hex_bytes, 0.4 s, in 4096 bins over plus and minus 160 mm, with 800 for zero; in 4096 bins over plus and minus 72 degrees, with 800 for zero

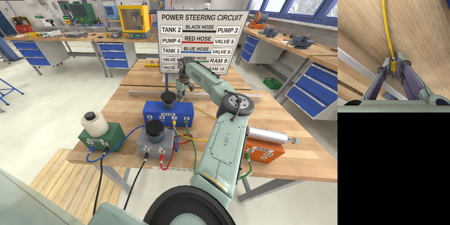R 84 479 632, -4 100 5, -72 0 -70, 14. Base. Head 22 44. Camera 499, 0 69 72, 100 0 0

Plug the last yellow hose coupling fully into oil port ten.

A087D35F280F7FB8DEFFF800800800800800
